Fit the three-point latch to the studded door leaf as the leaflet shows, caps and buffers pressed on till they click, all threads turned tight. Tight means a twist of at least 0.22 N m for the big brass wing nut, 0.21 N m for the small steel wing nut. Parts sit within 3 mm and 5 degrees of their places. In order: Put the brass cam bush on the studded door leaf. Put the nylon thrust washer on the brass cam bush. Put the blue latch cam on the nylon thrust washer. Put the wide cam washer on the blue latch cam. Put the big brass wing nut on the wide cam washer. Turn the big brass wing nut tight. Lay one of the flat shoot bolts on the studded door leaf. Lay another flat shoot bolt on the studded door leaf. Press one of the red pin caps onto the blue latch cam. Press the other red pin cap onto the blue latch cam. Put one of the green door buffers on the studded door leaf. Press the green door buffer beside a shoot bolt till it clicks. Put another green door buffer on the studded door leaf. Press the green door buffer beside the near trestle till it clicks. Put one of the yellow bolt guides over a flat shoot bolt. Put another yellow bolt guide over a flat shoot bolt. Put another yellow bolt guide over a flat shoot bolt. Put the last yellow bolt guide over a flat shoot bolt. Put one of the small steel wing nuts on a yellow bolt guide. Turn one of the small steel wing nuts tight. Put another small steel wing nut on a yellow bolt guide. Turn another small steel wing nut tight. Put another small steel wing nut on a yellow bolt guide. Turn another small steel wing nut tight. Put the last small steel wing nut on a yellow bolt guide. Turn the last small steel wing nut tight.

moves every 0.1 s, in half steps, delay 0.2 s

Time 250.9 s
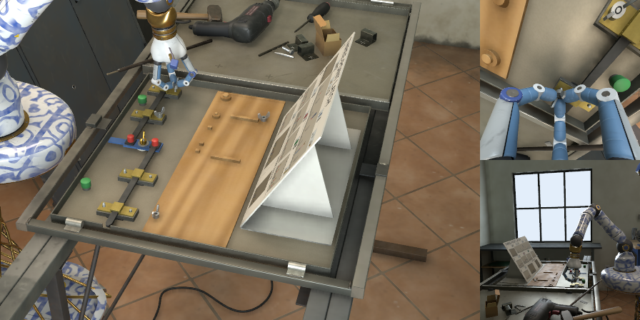C538 R459771685513599501405512527008t500486633i510507632m492505632e409664632

R498502500512500499500
R500504498510500498500
R500506500
R500506500
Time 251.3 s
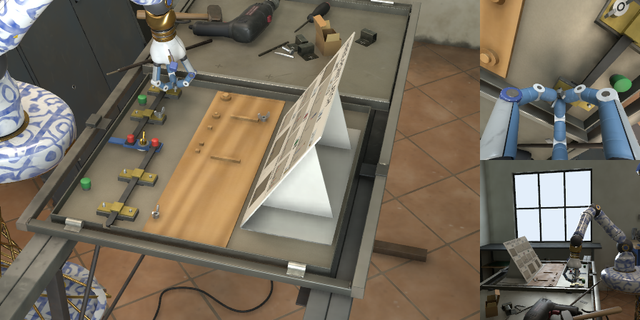C538 R459771685513599506405511528008t500486633i510507632m491504632e408664630

R500506500
R500506498
R500506500
hold
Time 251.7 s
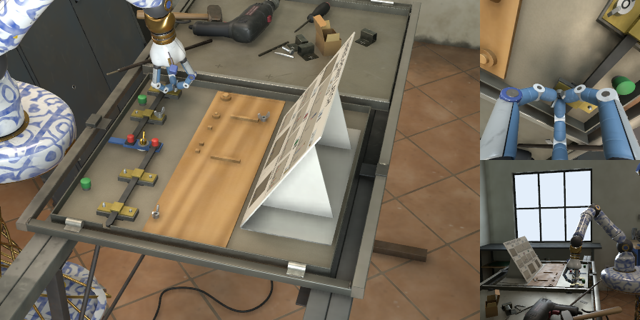C538 R459772685513599506405511528008t500486633i510507632m491505632e408664630

Ri495490494m501495498
hold
hold
R500500500
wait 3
Rt500507495i496495497m501497499
Rt500501499i499499500m500499500
Rt500499500i501500500m499500500
Rt500498500i502501500m498501500
Rt500497500m497502500
Rt500497500i503502500m497502500
Rt500493500i508504500m492505500
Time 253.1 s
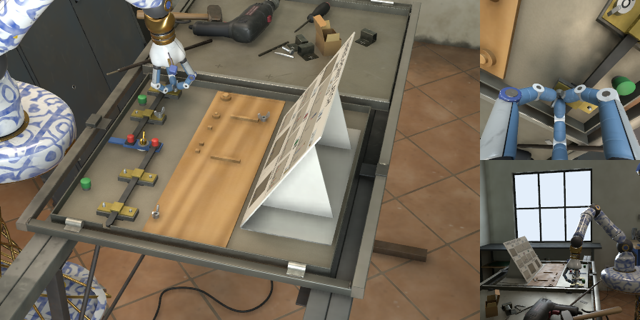C538 R459773685514599506405511528009t500485633i511507632m491505632e408664630

Rt500489501i512506501m488507501
Rm489507501
Rt500495499m493505500
hold
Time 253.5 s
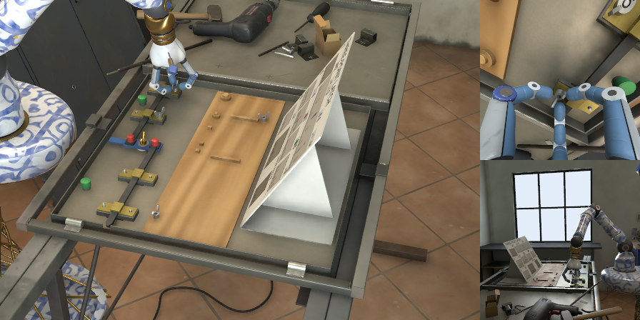C538 R459773685514599506405511528030t500475633i520512632m481510633e409664630

hold
R502498500496496506500
R506496498489490519500
R510496492485488525500
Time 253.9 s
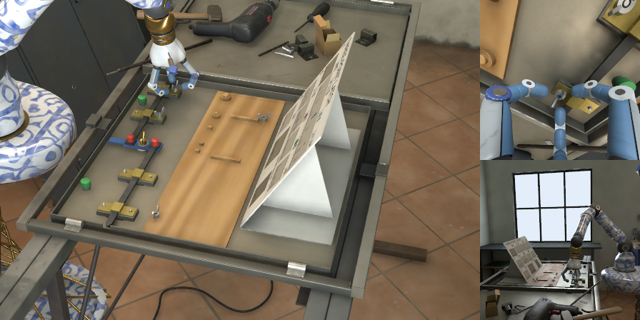C538 R459773685514599506405511528039t500472632i524514633m476514632e409664630

R517496485491492518500
R521498485
R522500503
R509500526m500499500
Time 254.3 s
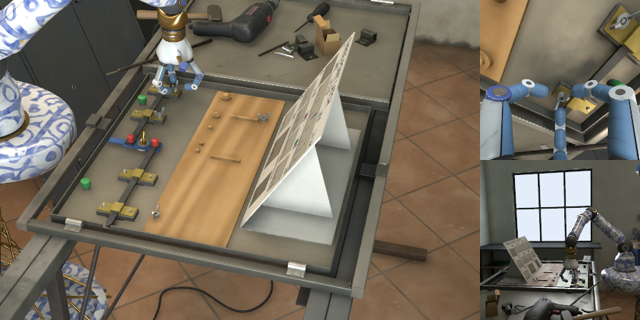C538 R461772684500600499402500521039t500472632i524514633m476514632e415670629

R480500541
R457500532
R458500500
R472500467i498503499
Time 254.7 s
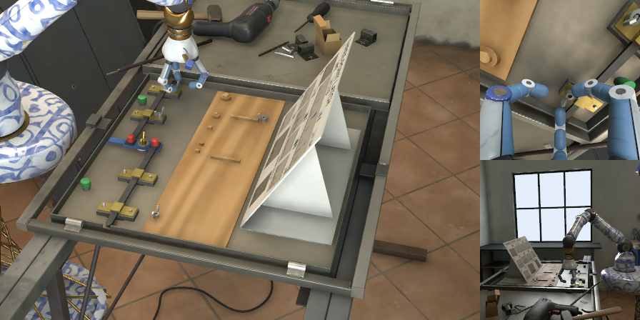C538 R462772687500600499402500521040t500472632i526512633m476514632e417671632

R490500450500500500500
R510500459t500501500i501500500
R541500486i501500500
R553500514
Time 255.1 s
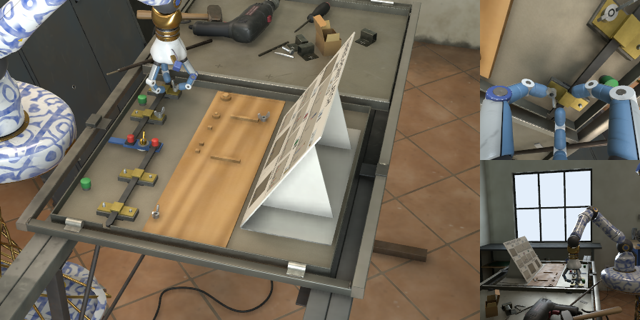C538 R456772682500600499402500521040t500471632i524515632m476514632e412667628

R529500531
R496500536m499497500
R466500536
R457500520i498501500
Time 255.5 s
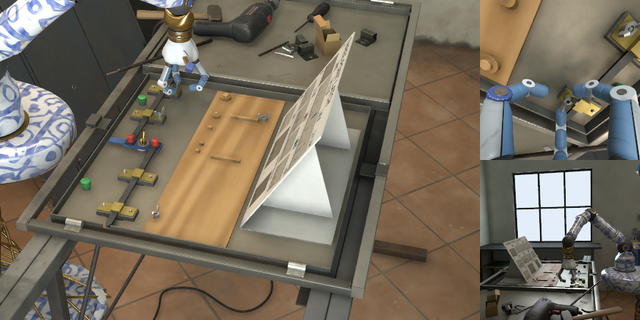C538 R463772684500600499402500521040t500472632i525514632m476515633e416671630

R463500484
R482498453
R504498454
R525500473
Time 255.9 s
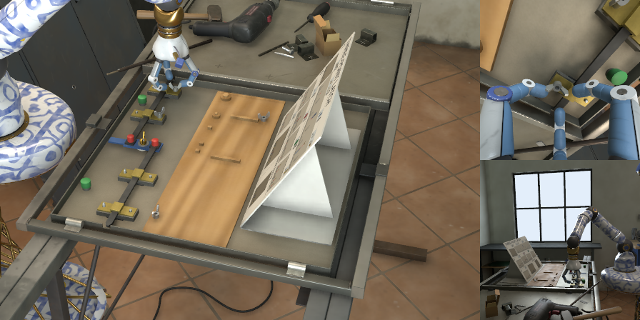C538 R457772687500600499402501521041t500472633i525514632m475514633e414668632

R548500502
R547500522
R514502537
R476502537
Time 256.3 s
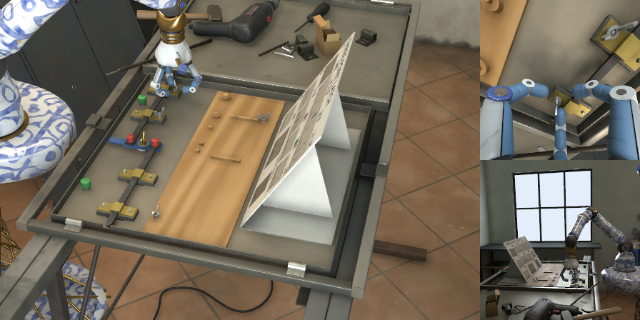C538 R461772682500600499402500521041t500472632i524514632m476516633e414669629

R459500526
R462498504
R472498467
R490498448
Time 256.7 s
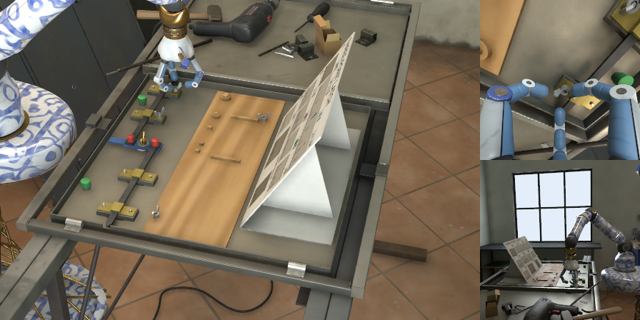C538 R459772688500600499402500521040t500472632i525513633m475514633e416670633

R514500459
R538500488
R549500514
R533500529
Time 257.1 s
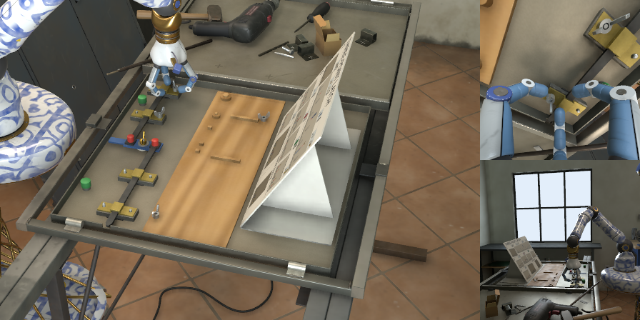C538 R457772681500600499402500521040t500472633i524514633m475514633e412667629

R496502538
R464500538
R457500516
R467500485e483486485
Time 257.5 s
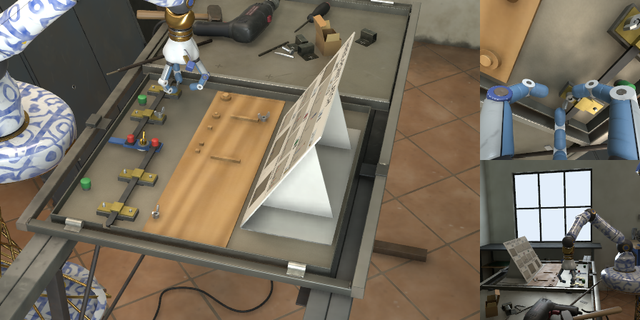C538 R463772686500600499402500521040t500472632i525513633m475514633e417671632

R482500455
R500498450
R529498473
R546500504
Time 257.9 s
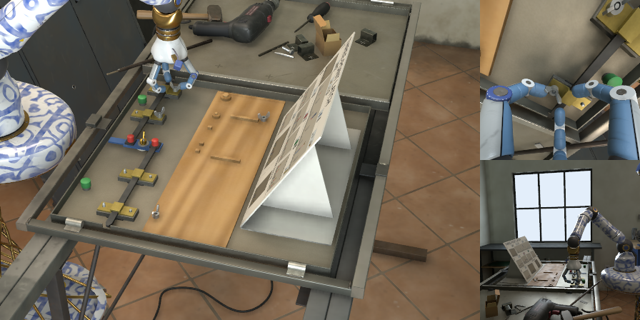C538 R456772683500600499402501521041t500471633i524514633m475514633e412668629

R541502524
R516502533
R480500539
R457500530
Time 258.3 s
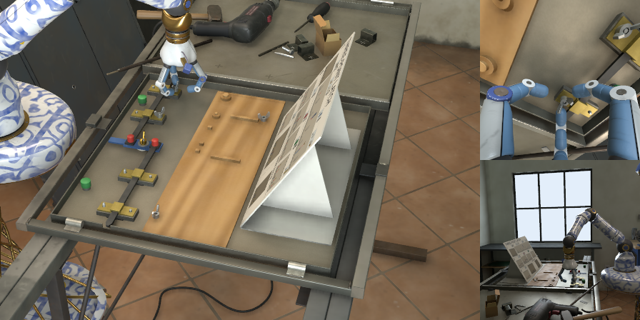C538 R463772683500600499402500521041t500472632i524514633m476515633e416671630

R458500500
R472498467
R492498452
R510498459
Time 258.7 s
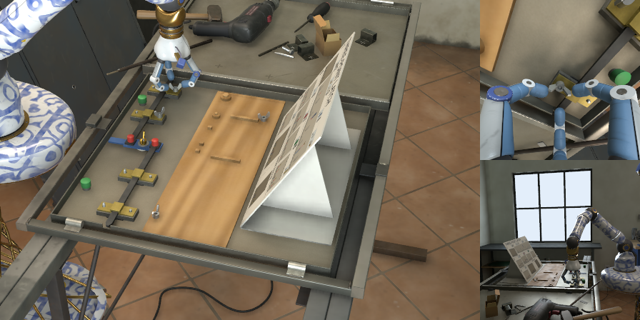C538 R457773688500600499402501521040t500472632i525514633m475514633e415669632

R539500486
R551500514
R531502531
R496502536
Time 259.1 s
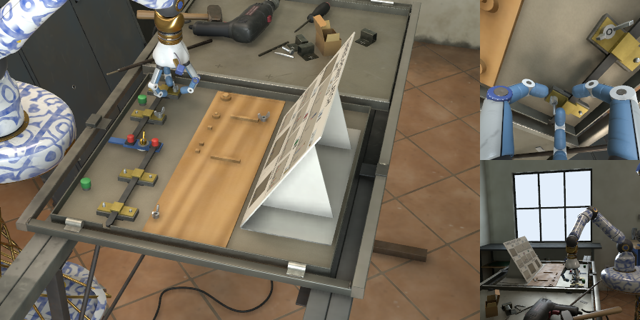C538 R459772681500600499402500521041t500472632i524514633m476516633e414669628

R468500536
R457500522
R463498484
R482498453
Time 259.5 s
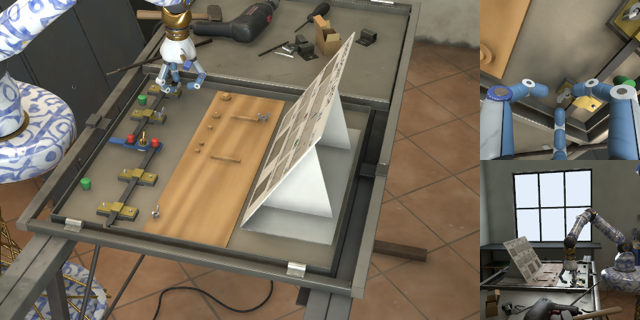C538 R461773687500600499402500521041t500472632i526513633m475514633e416671632

R504498452
R525500473
R546500502
R545500522
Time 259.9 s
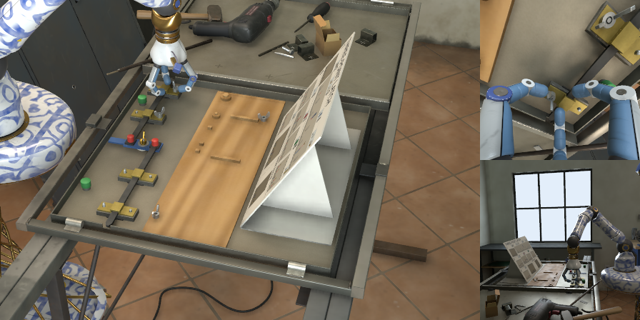C538 R457772681500600499402500521040t500472633i524514633m475514633e413668628

R514502537
R478502539
R459500528
R462498504
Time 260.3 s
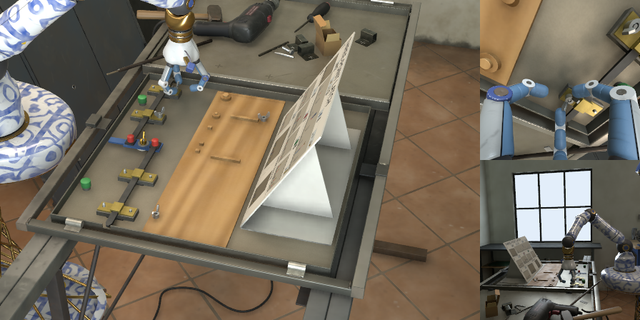C538 R463773685500600499402500521040t500472632i525514633m475514633e417672631

R472498465
R490498446
R514500461
R538500490
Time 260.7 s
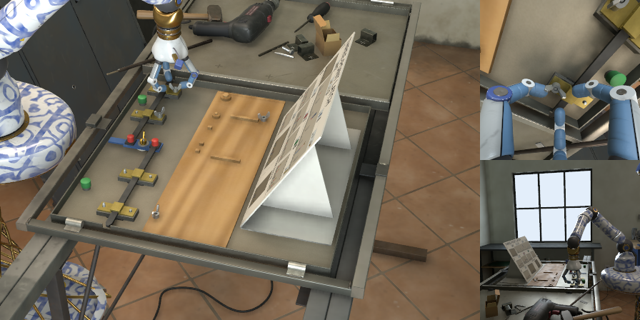C538 R456773684500600499402501521041t500471633i524514633m475514633e412667630

R549500514
R535500526
R496502538
R464502538e497494516
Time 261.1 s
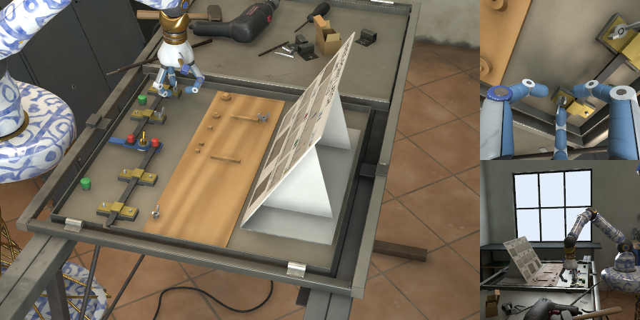C538 R462772682500600499402500521040t500472632i524514633m476516633e415670630

R455500516
R467498485
R480498455
R490500448
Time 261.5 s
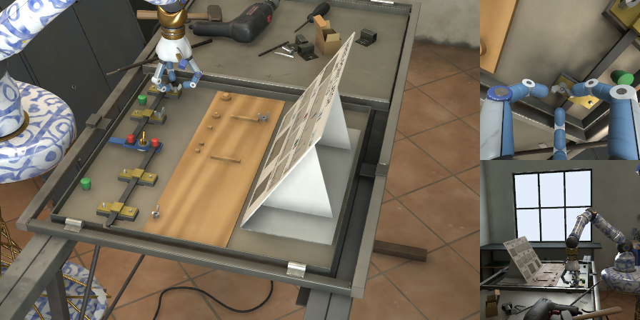C538 R458773688500600499402500521040t500472632i525514633m475514633e416670632

R494500464
hold
hold
R504498504500502500500t500502500i499499500m502499500
